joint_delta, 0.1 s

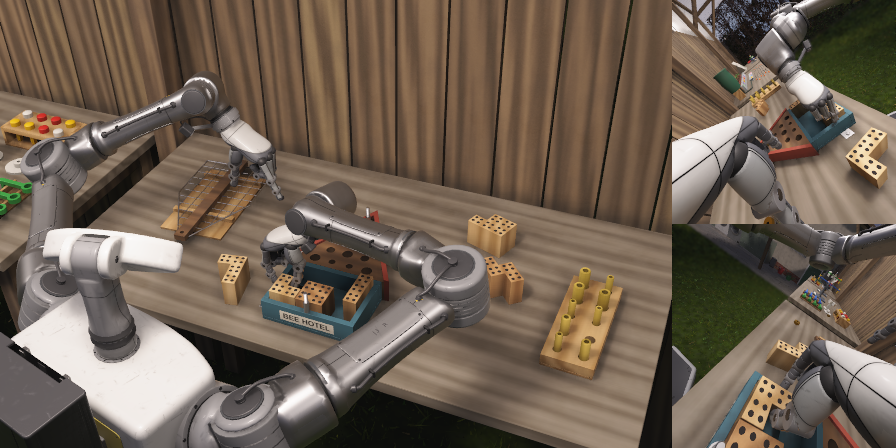R joints 94 40 -76 111 110 -50 -15, 512 93 70, -4 -1 -100, -19 98 0, 18, tips 15 26 134, 16 72 136, 7 48 68, -11 47 60. L joints 74 71 -44 101 117 -78 -28, 619 253 173, 0 0 -100, -21 98 0, 70, tips 9 8 134, 16 -110 135, 7 -47 80, -11 -43 71. Torso joints 578. Base. Camera -431 -839 1188, 62 51 -60, 61 -79 -4

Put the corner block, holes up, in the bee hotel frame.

R515513523496524477504499t500501499i500501499m500499506r500498506 L506496513497530467462501t500500500i499500500m500500500r499500500 B500500500
